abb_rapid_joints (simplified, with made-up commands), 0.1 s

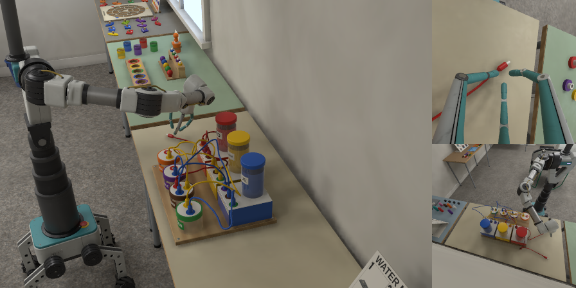R joints 84 31 -102 64 -62 71 146, 595 -49 44, -22 39 -90, 54 81 22, 28, tips 0 -21 200, 18 10 200, -18 10 200. Torso joints 312. Base. Camera -43 -1940 1224, 34 77 -54, 91 -42 -3
MoveAbsJ [84.2,30.8,-102.3,63.7,-62.4,70.8,145.8], v10, fine, tool0;
g_MoveTo 28.4;
Set_thumb [0.0,-20.6,199.5];
Set_index [17.9,10.0,199.6];
Set_middle [-17.9,10.5,199.6];
Set_torso [311.8];
Set_base [0.0,0.0,0.0];

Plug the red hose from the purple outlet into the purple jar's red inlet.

MoveAbsJ [83.0,32.4,-102.8,67.6,-63.7,68.3,147.4], v200, fine, tool0;
g_MoveTo 27.8;
Set_thumb [0.0,-20.7,198.9];
Set_index [17.6,9.7,199.1];
Set_middle [-18.0,10.4,199.1];
Set_base [0.1,-0.2,0.0];
